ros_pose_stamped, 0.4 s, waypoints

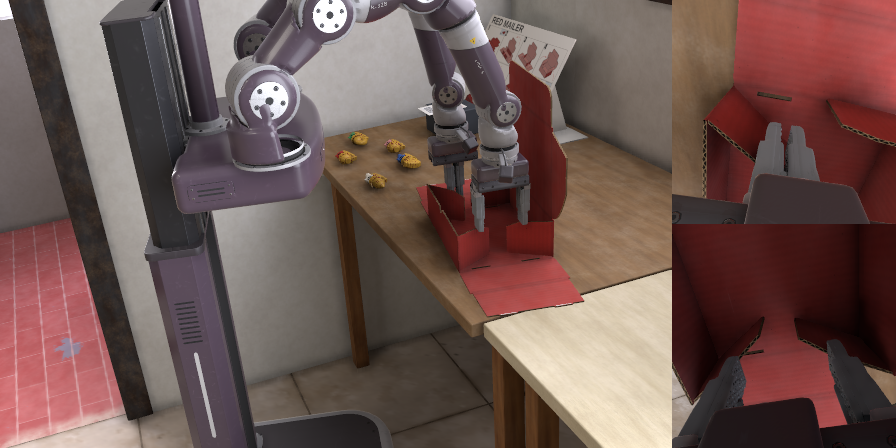R 464 -95 85, 0 1 -100, 100 6 1, 73. L 420 115 63, 1 0 -100, 100 4 1, 7. Base. Camera 122 -1425 754, 2 90 -43, 99 -8 -11
right_pose: {position: {x: 0.4638, y: -0.0953, z: 0.0852}, orientation: {x: -0.687, y: -0.726, z: -0.006, w: 0.003}}
right_gripper: {position: 0.0734}
left_pose: {position: {x: 0.4201, y: 0.1154, z: 0.0630}, orientation: {x: 0.692, y: 0.722, z: 0.005, w: 0.003}}
left_gripper: {position: 0.0072}
base: {forward: 0.0000, left: 0.0000, turn_left: 0.000}

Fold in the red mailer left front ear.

right_pose: {position: {x: 0.4628, y: -0.0972, z: 0.0759}, orientation: {x: -0.687, y: -0.726, z: 0.001, w: 0.006}}
right_gripper: {position: 0.0759}
left_pose: {position: {x: 0.3905, y: 0.0827, z: 0.0613}, orientation: {x: 0.692, y: 0.722, z: 0.003, w: 0.004}}
left_gripper: {position: 0.0086}
base: {forward: 0.0001, left: 0.0000, turn_left: 0.000}
